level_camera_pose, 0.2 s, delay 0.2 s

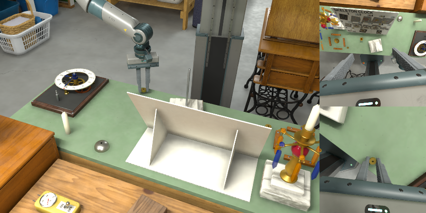R -61 761 1118, 0 100 0, -98 0 -18, 22. L 116 254 861, 0 100 0, -99 0 17, 128. Base. Camera 788, 1 61 79, 100 -1 0
R485690529500600500402500482022 L529563465500600500401500517128 B500500500

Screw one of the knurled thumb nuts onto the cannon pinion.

R462679531501600500425501434000
